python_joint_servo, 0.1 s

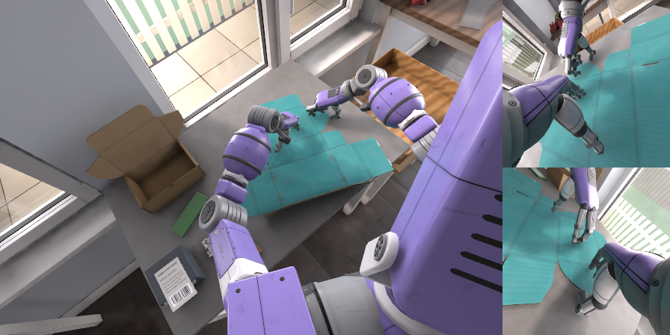R joints 86 19 -39 42 79 -66 -65, 659 -132 3, 4 8 -100, 42 90 8, 32, tips 16 15 108, 16 79 109, 6 44 75, -10 41 66. L joints 81 17 -51 73 55 -67 -14, 602 18 21, -4 6 -100, -60 79 7, 96, tips 15 12 123, 21 -106 124, 4 -107 125, -13 -107 122. Torso joints 388. Base. Camera 129 151 795, 46 2 -89, -23 -96 -14
right.servo_j([1.494, 0.327, -0.684, 0.734, 1.371, -1.156, -1.127])
right.gripper.move(0.032)
right.move_thumb(0.016, 0.015, 0.108)
right.move_index(0.016, 0.079, 0.109)
right.move_middle(0.006, 0.044, 0.075)
right.move_ring(-0.010, 0.041, 0.066)
left.servo_j([1.420, 0.302, -0.899, 1.277, 0.959, -1.174, -0.248])
left.gripper.move(0.096)
left.move_thumb(0.015, 0.012, 0.123)
left.move_index(0.021, -0.106, 0.124)
left.move_middle(0.004, -0.107, 0.125)
left.move_ring(-0.013, -0.107, 0.122)
torso.move(0.388)
base.move(0.000, 0.000, 0.000)

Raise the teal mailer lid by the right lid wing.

right.servo_j([1.510, 0.301, -0.683, 0.677, 1.371, -1.146, -1.157])
right.move_index(0.015, 0.079, 0.109)
right.move_middle(0.006, 0.044, 0.074)
left.servo_j([1.429, 0.283, -0.914, 1.229, 0.959, -1.193, -0.257])
left.move_middle(0.004, -0.106, 0.127)
